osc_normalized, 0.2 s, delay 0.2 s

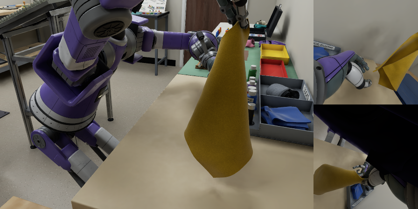R 523 -237 377, 37 30 -88, -70 72 -5, 0, tips 13 39 125, 21 51 126, 6 49 125, -10 43 56. L 489 -70 161, -8 -90 -42, -100 9 0, 30, tips 15 -25 124, 24 -69 125, 6 -69 125, -10 -40 66. Base. Camera 544 -778 455, -30 84 -45, 94 33 0

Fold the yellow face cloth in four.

[0.000, 0.000, 0.000, 0.000, 0.000, 0.000, 0.99, 0.000, 0.000, 0.000, 0.000, 0.000, 0.000, 0.000, 0.000, 0.000, 0.000, 0.000, 0.000, 0.000, 0.000, 0.000, 0.000, 0.000, 0.000, 0.38, 0.000, 0.000, 0.000, 0.000, 0.000, 0.000, 0.000, 0.000, 0.000, 0.000, 0.000, 0.000, 0.000, 0.000, 0.000]
